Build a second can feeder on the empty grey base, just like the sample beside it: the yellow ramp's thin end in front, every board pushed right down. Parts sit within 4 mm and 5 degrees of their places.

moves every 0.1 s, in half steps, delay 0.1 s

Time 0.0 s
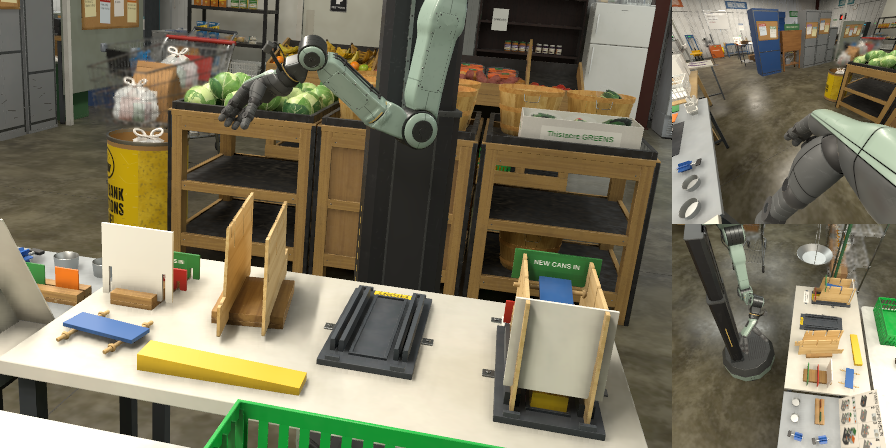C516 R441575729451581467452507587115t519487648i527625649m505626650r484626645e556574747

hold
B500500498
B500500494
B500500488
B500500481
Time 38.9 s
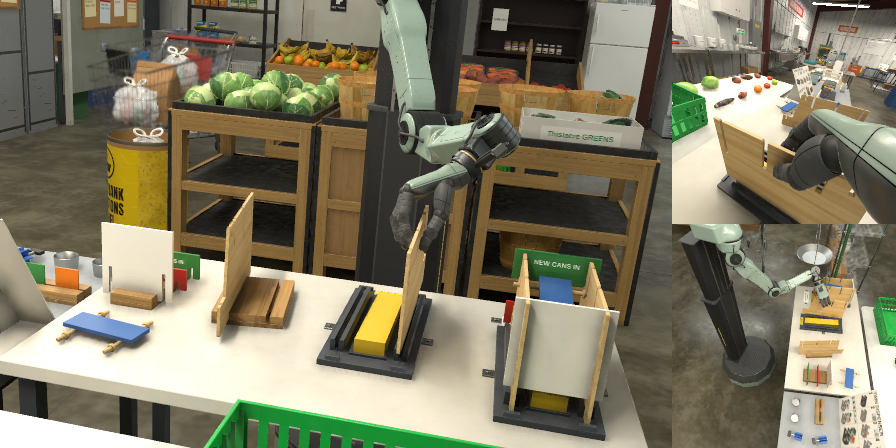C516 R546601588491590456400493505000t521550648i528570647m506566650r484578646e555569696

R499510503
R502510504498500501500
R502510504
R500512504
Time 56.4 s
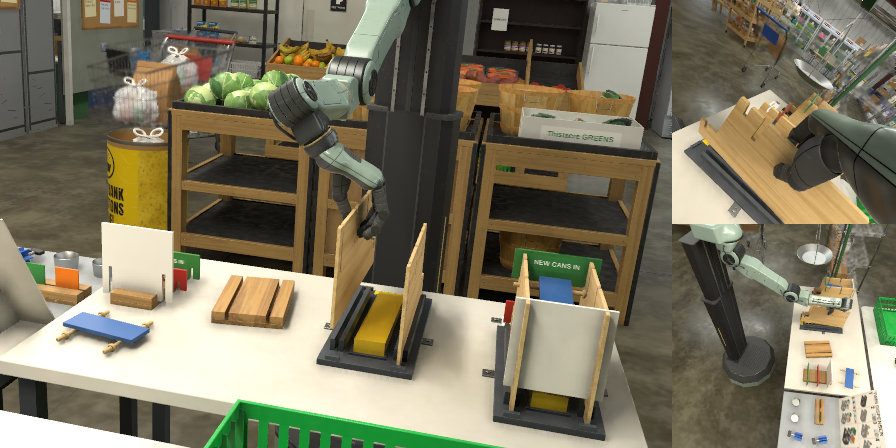C516 R516598594503600506600497497000t521550648i527571648m504566649r484578646e510538669

R500512500500498500500
R500502500
hold
hold
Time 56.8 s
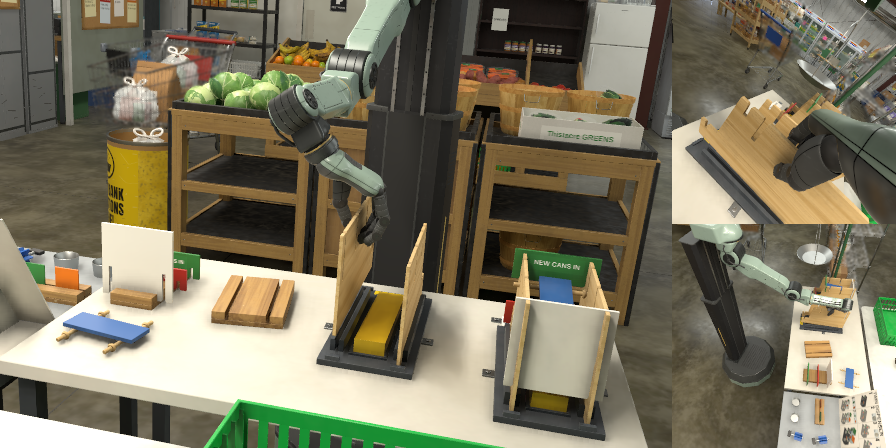C516 R516600594503600507600498499000t521550648i527571648m504566649r484578646e510534667

R498500501
R498504501
R498508501499498498500
R497510499
R499510498
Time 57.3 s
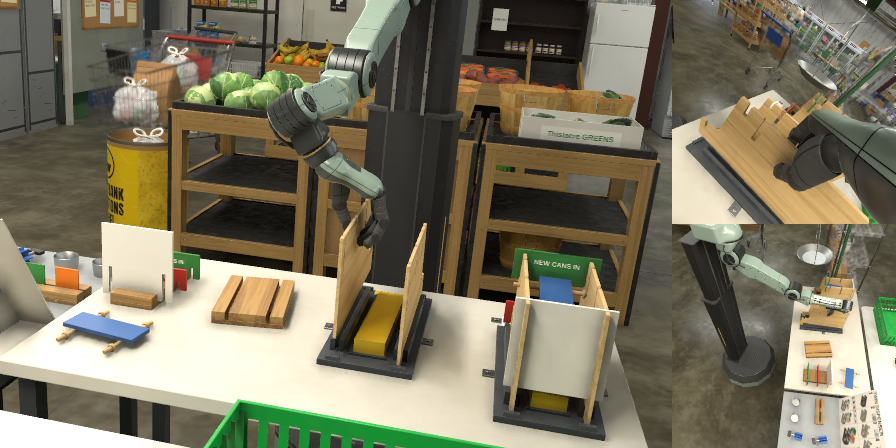C516 R516602594503600506600497500000t521550648i527571648m504566649r484578646e510534666

R500508500
R500508500
R500508500
R500508500
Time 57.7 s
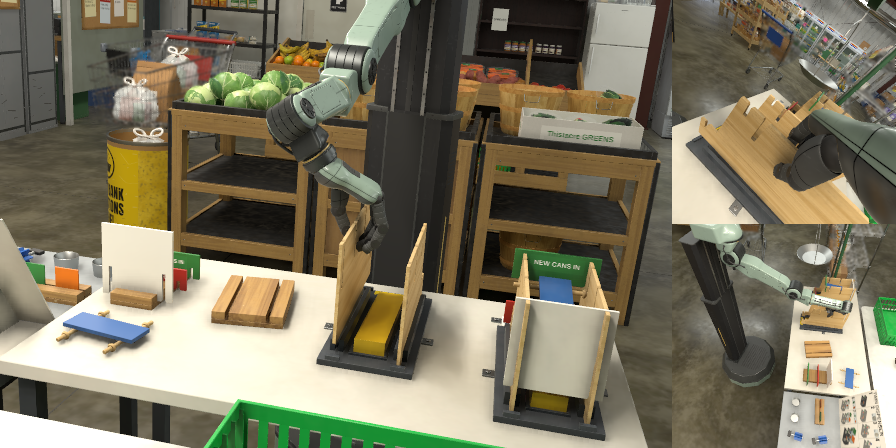C516 R516604594503600506600497500000t521550648i527571648m504566649r484578646e509532665

R501510502
R501510502
R502510504498500501500
R500508504
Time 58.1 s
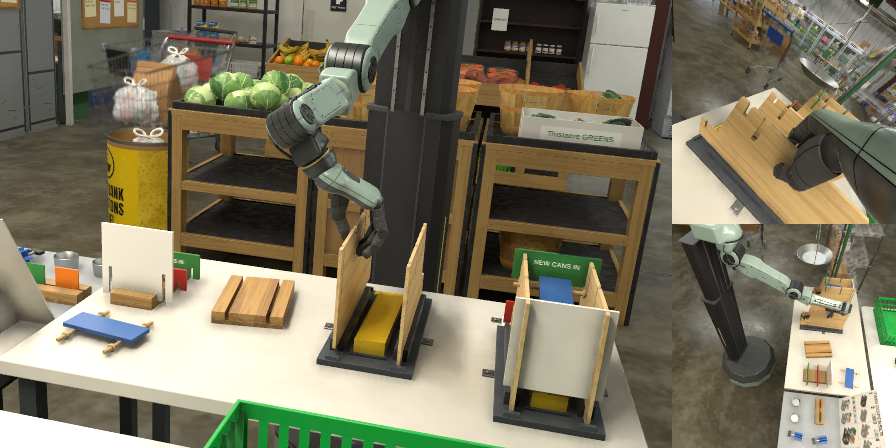C516 R516607594503600506600497500000t521550648i527571648m504566649r484578646e509531665

R500510504498500501500
R500510500
R499510498
R499506494
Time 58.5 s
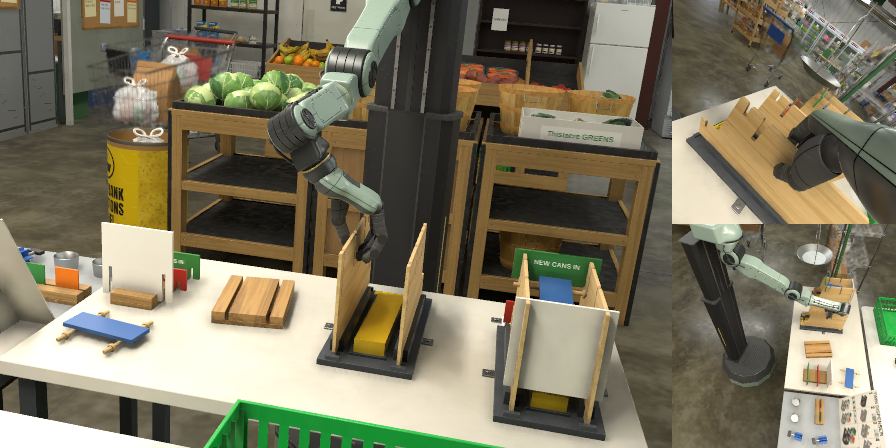C516 R516609594503600505600497500000t521550648i527571648m504566649r484578646e509534666

R498504492
hold
R498498496498500501500
R499502498
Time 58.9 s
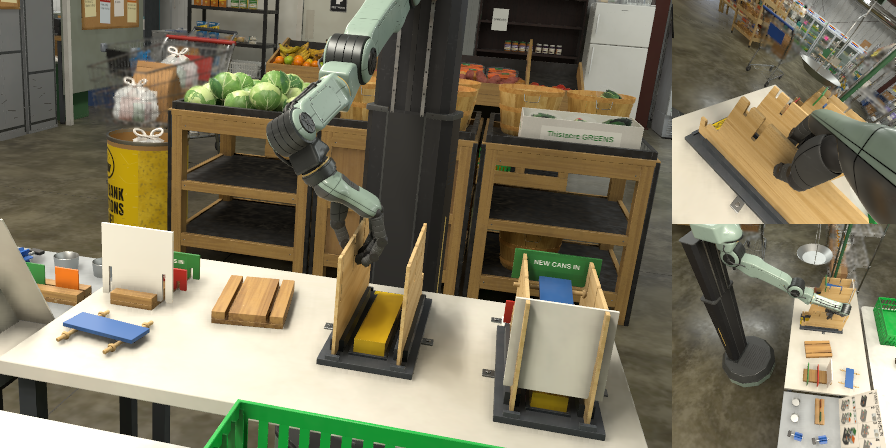C516 R516610593503600505600497500000t521550648i527571648m504566649r484578646e508527663

R500504500496500500500
R501506502
R500510504496500502500
R500508504
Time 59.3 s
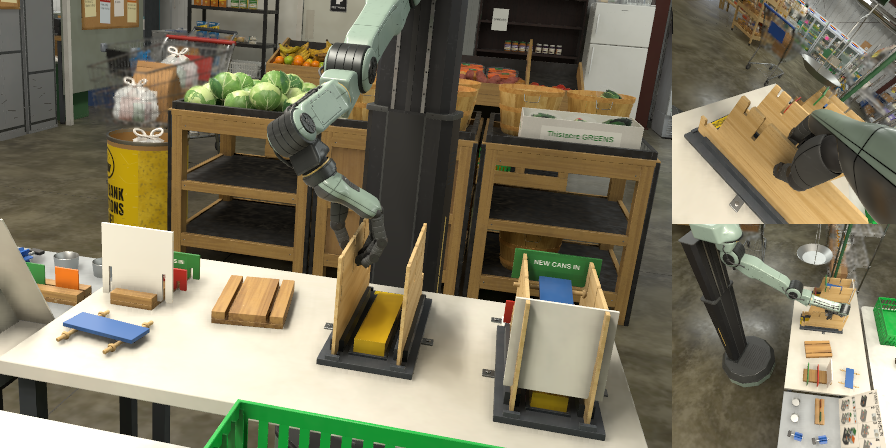C516 R516611594502600503600498500000t522550648i527571648m505566649r484578646e509531665

R501508506
R502506504
R501504502
hold
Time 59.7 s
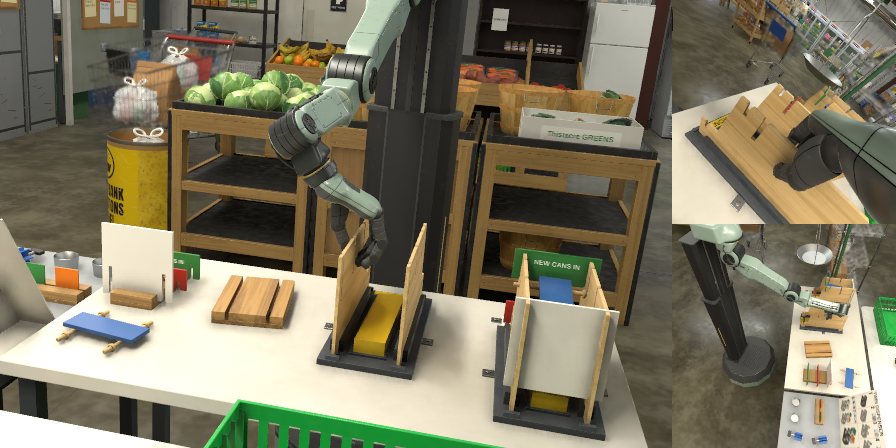C516 R516612594502600502600498500000t522550648i527571648m504566649r484578646e510537668

hold
Rt502516494i500491497m501498499
R501502502t500502500i500499500m500499500
Rt500499500i500501500m499500500r500501500
Rm500500499
Rt500500499i500501499m500501499r500502500
Rt500500499i500501500r500502500
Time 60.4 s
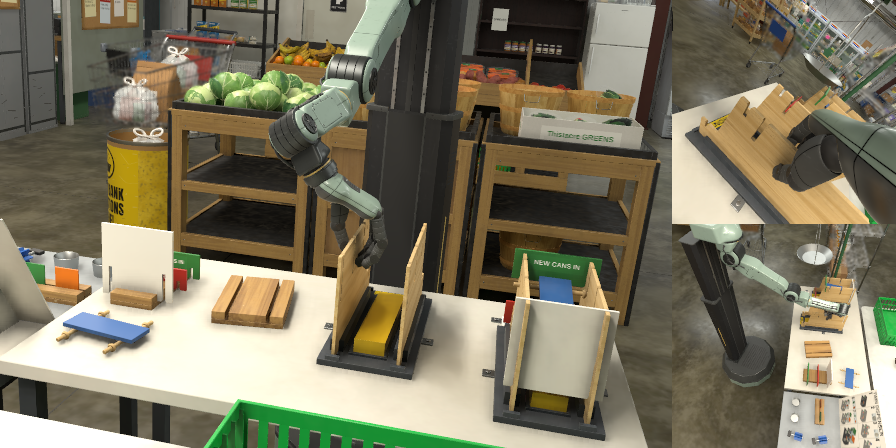C516 R516612595502600502600498500003t522548648i527573648m504567650r484579646e510537668

Rt500496499i500504500m500505500r500505500
Rt499486500i500511501m500511500r500507500
R500490500499500498500t499491501i500507502m500506501r500503500
R500478500t499491501i500508502m501506501r500504500
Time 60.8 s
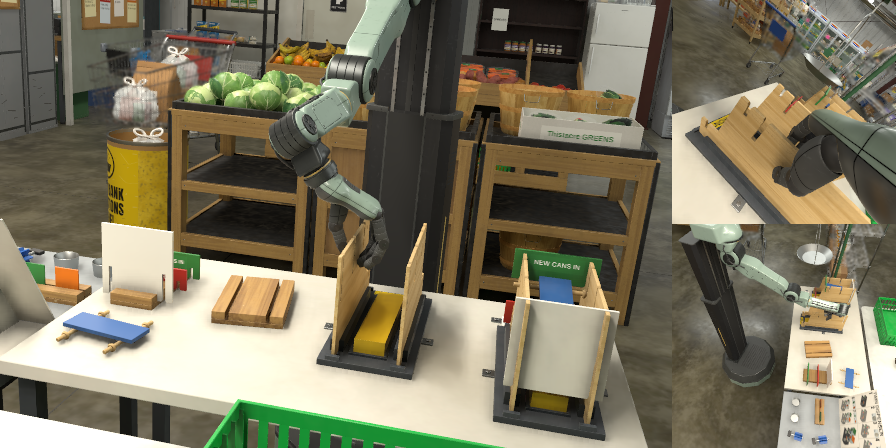C516 R516612595502600502600498500014t521543647i527578648m504573649r484584646e510537668

R498464501t499493501i500508501m501506501r500506500
R500454500t499490500i500511500m501509500r500509500
R500448500m500507500
R500446500t500495500i500504500r500502500
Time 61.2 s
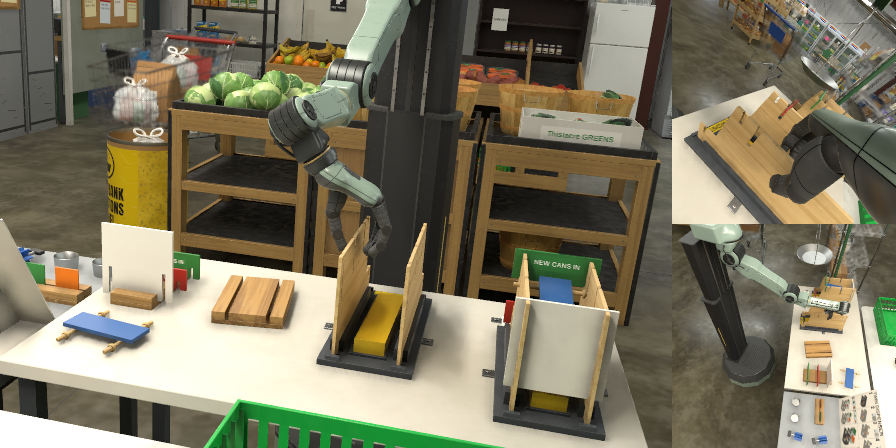C516 R516605595502600501600498500036t520531649i527590650m505582650r484591646e510540670

R496454502498502501500i500499500r500499500
R489464505494504501500r500498500
R481474512488510504500i500497500r500497500
R472482516485514505500r500497500
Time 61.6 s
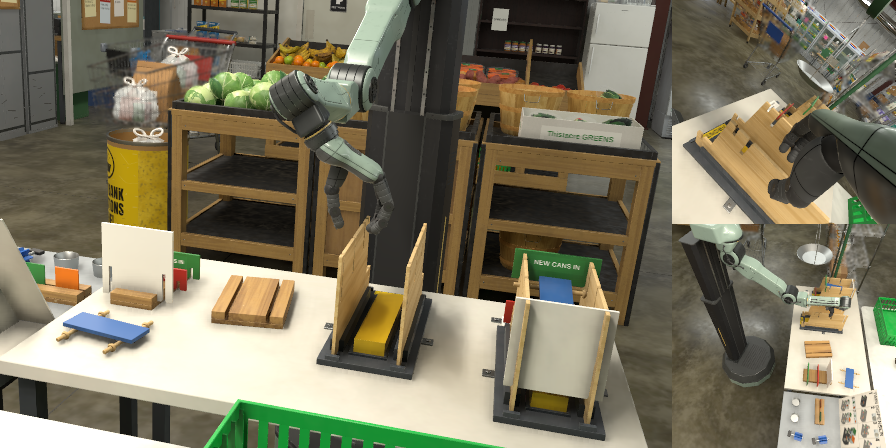C516 R515594595502600498600498499044t520526649i527592650m505586650r484593646e510543672

R461486520480518505500i500497500r500497500
R453488521476522505500i500497500r500497500
R445492525476526505500i500497500r500497500
R439496526477526503500i500497500
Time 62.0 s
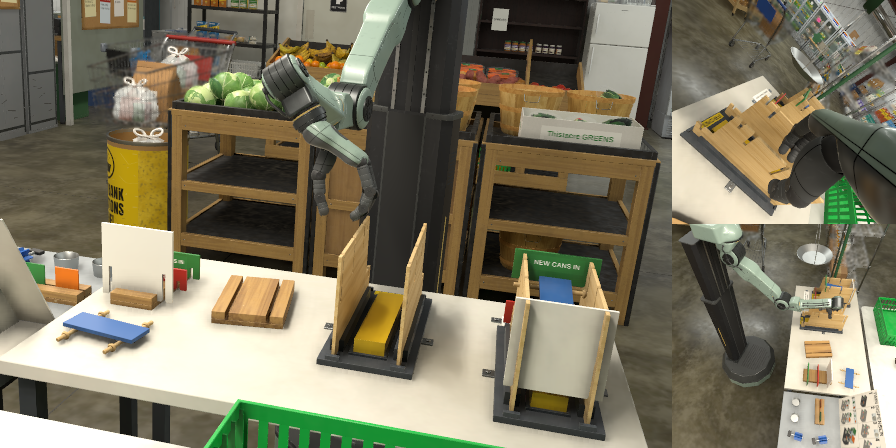C516 R506590598496598483599501485042t520526649i527589650m505586650r484589646e509556684

R435502526479528502500
R429506524480530501500i500499500r500499500
R425508524480532501500
R422508523482532500500
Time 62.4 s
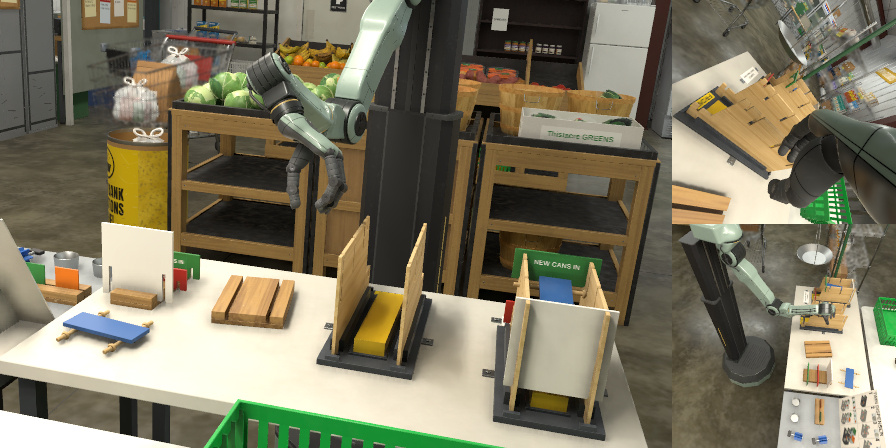C516 R492590603489594469593498463041t520526649i527586650m505586650r484587646e507566698

R421508521485532496500
R419508518487534495500
R419510516488534495500
R419510516490534494500
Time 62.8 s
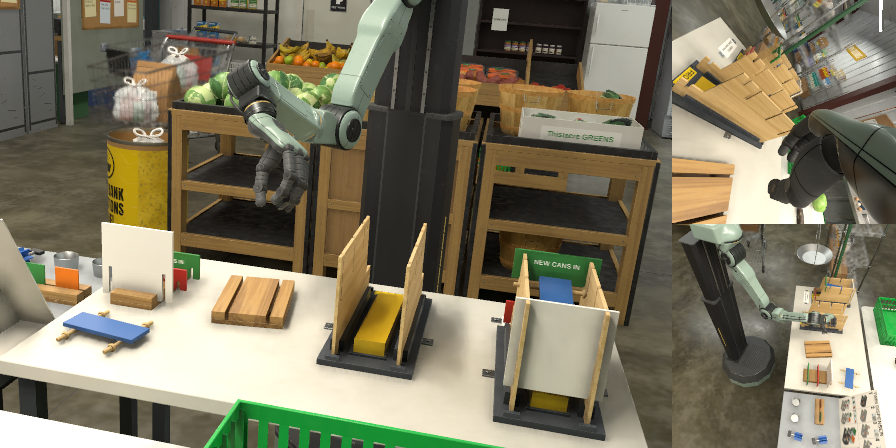C516 R474591607482590461581490441041t520526649i527586650m505586650r484587646e504571708

R418510514490534494500
R417508512492534493500
R416508510496534491500
R416510510497534490500
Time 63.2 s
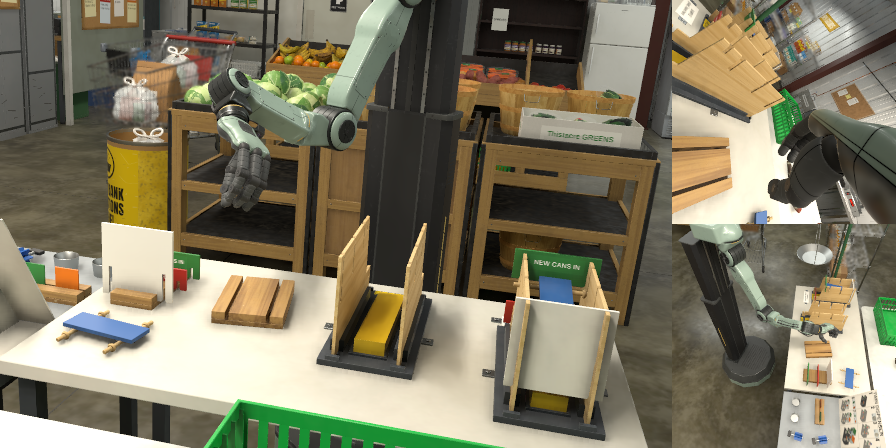C516 R455593611478589460562481424041t520526649i527586650m505586650r484587646e501572714

R417510508497536490500
R416510506499536489500
R415510504503534487500
R419510502505532487500
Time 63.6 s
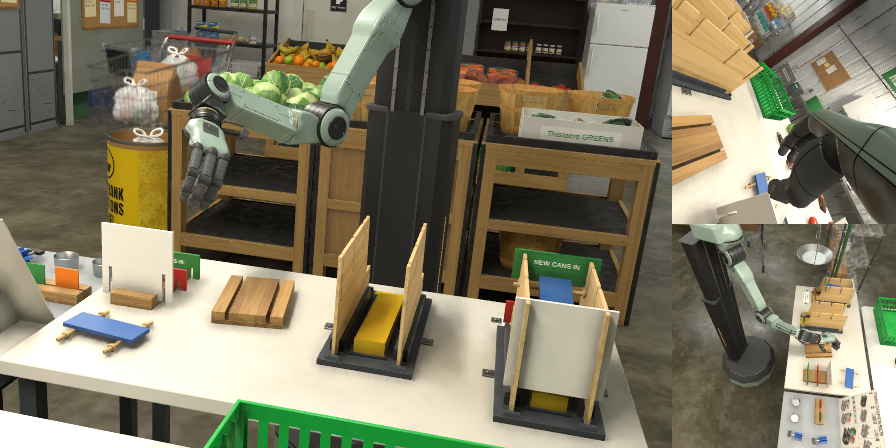C516 R436596613476591465537475410041t520526649i527586650m505586650r484587646e496570714

R424510500505530488500
R433508500508528489500
R446510500508522489500
R459514498509518491500
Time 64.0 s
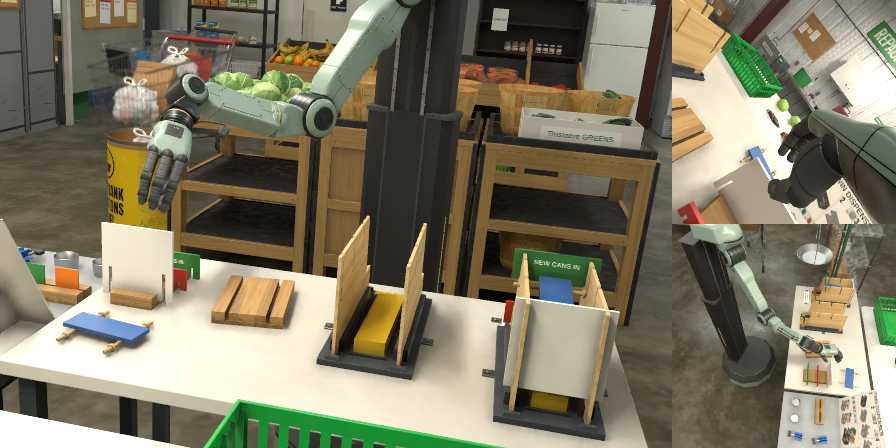C516 R419598614479594475513477404041t520526649i527586650m505586650r484587646e488564711

R472518498506514495500
R485518496504508498500
R495516498
R499506498
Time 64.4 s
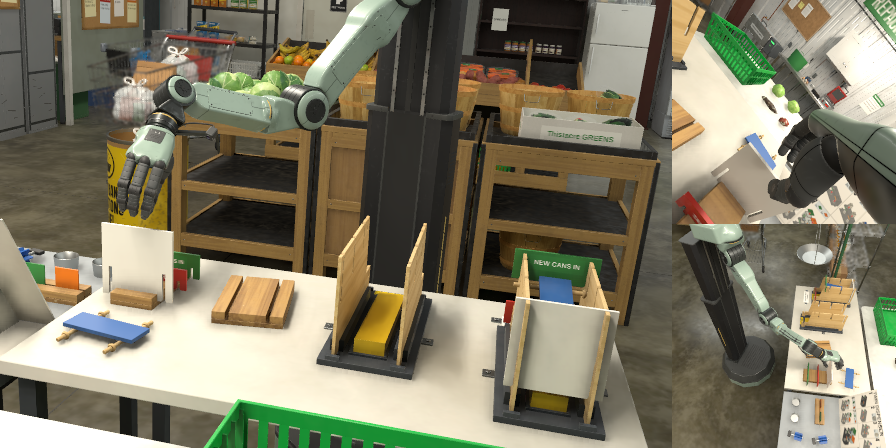C516 R412602614482597481502481402041t520526649i527586650m505586650r484587646e484560708

hold
hold
R498512501
R496524500
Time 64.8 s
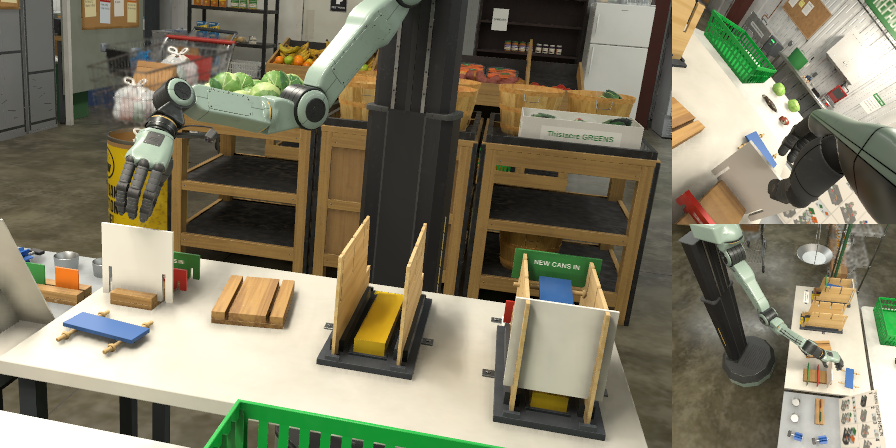C516 R412603614481596481502481402041t520526649i527586650m505586650r484587646e484560708

R494536501
R492540502
R492540502
R494534501
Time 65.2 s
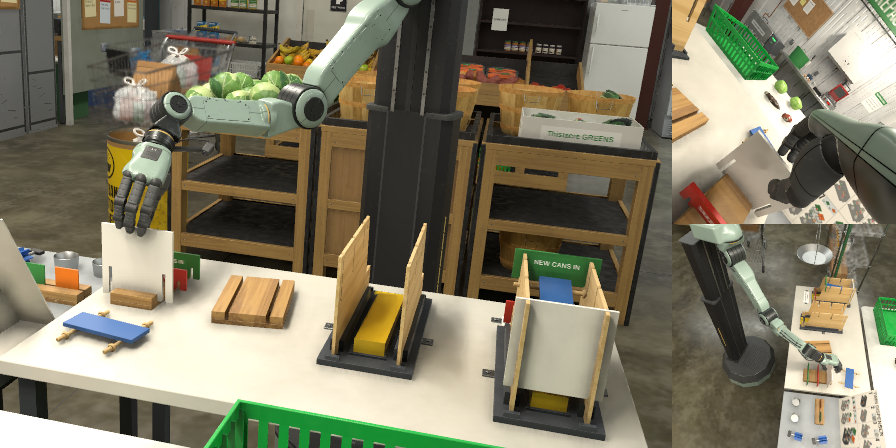C516 R410612614481597482502482402041t520526649i527586650m505586650r484587646e483559708

R495526503
R496520502
hold
hold
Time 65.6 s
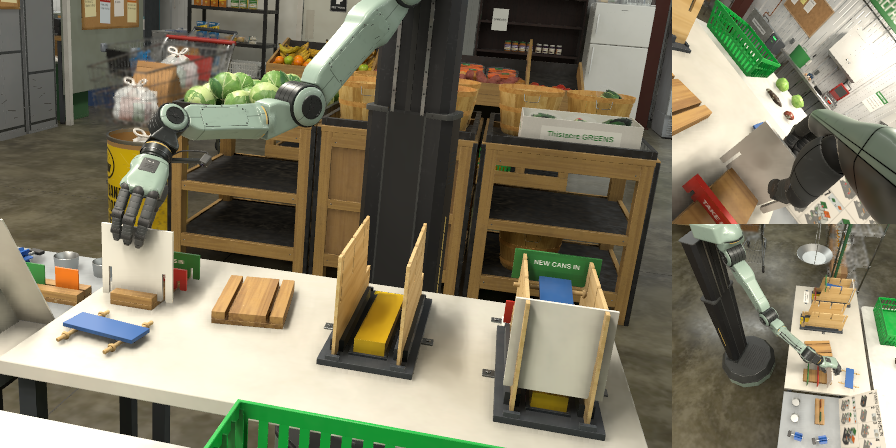C516 R409617614481597482502482402041t520526649i527586650m505586650r484587646e482558708

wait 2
Rt500508500i500492500m500492500r500492500
Rt500520499i501491500m500492502
Rt501525496i501491500m500492501
Rt503526494i500490498m500491499
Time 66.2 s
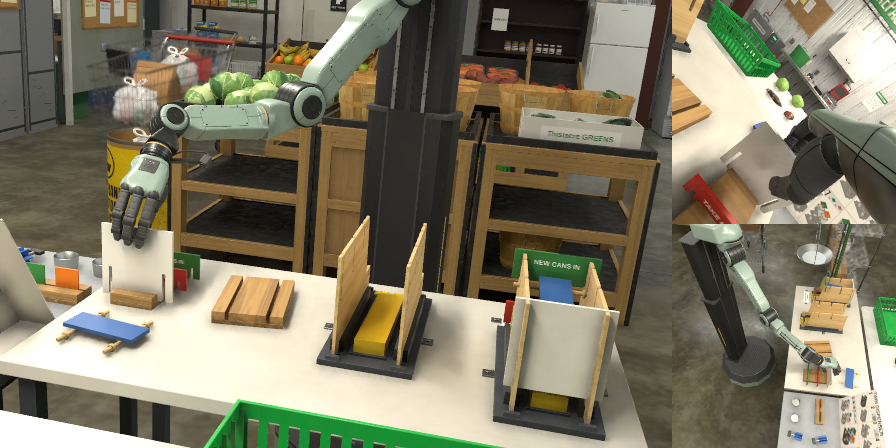C516 R409617614481596482502481402026t520534649i528580650m505580651r484581646e482558708

Rt504521494i499489498m500490498r500499500
Rt504518494i499489498m500493499
Rt505525489m500496499
Rt505528486m500493498
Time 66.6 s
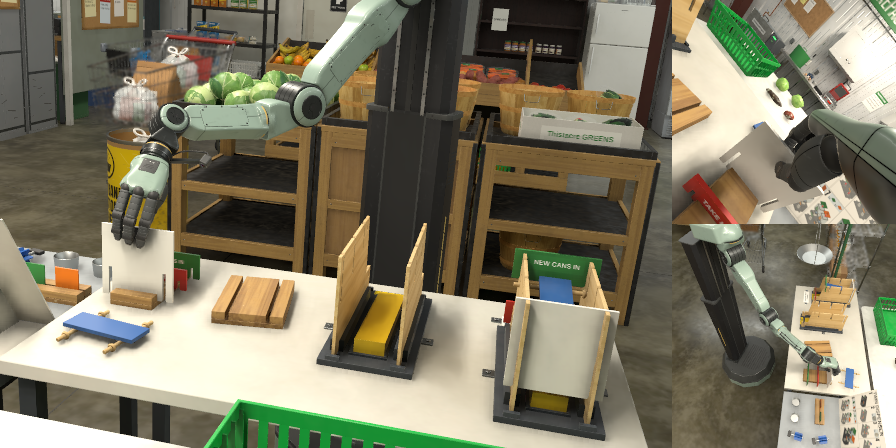C516 R409617614481596481502481402000t522554646i528575650m505572651r484578646e482558708

Rt505531481m501489496
Rt505532479m501487495
Rt504532478
Rt503532478
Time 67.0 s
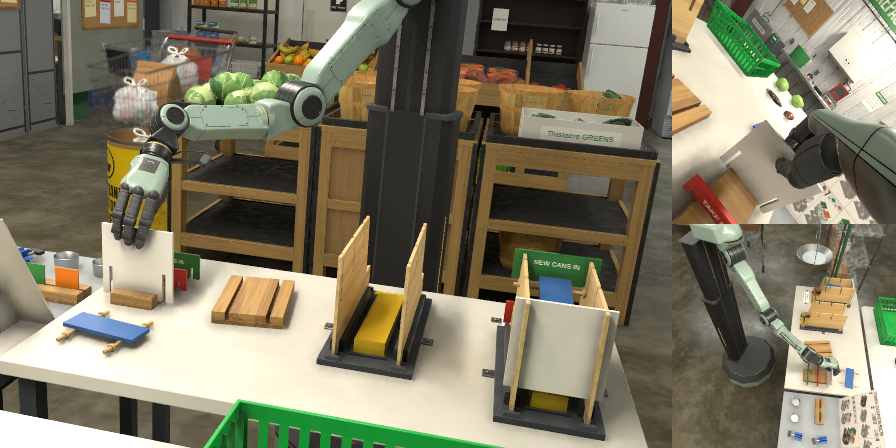C516 R409617614481596481502481402000t524560644i528579652m505574652r484578646e482558708

hold
R500492500
R500482500
R500472500
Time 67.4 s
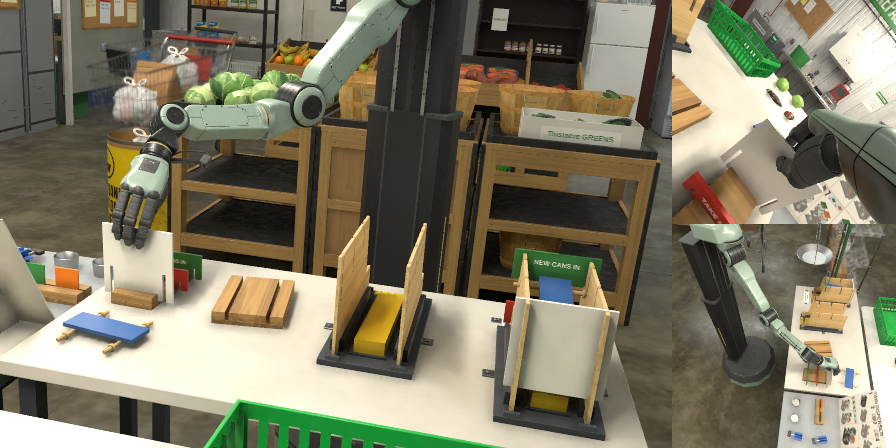C516 R409617614481596481502481402000t524562643i528580652m505575652r484578646e482558708

R501468502
R500472500
R500478500
R500486500
